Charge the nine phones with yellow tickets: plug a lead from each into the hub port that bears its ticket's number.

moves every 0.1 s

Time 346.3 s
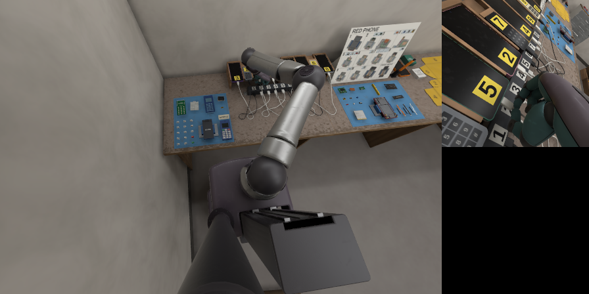C568 R561679426500600500599500512000t517540606i520552608m506544565r490541558l479541552e572595347

R500499497t501493501i499509499m500500508r500499506l500499504
Rt500490501i498512500m500499507l501498504
R500499498t501490501i498511500m500500506l501498503
Rt500495500m500500502r500500502l500499503
R500495497i500501500m500501501r500500502l500500502
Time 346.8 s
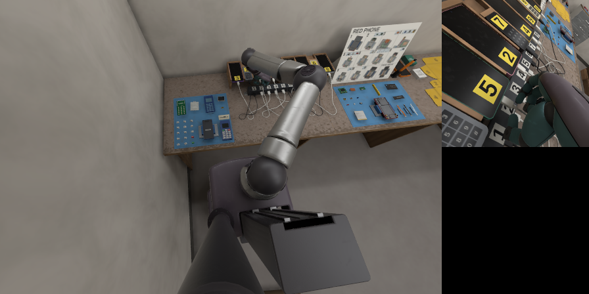C569 R561679425500600500599500513009t518530607i518565607m506543574r491540564l479538558e573594346

R500491497
R505486495t500501500l500501501
R513481491
R526482487
R540489483e529490479
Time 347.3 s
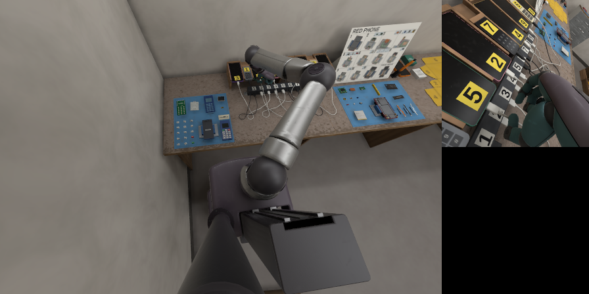C569 R564674423500600500599500513009t518530607i518564608m506544574r491540565l479539559e576590343

R552496480e534494475
R558502478
R554513480
R544528484
R530539489
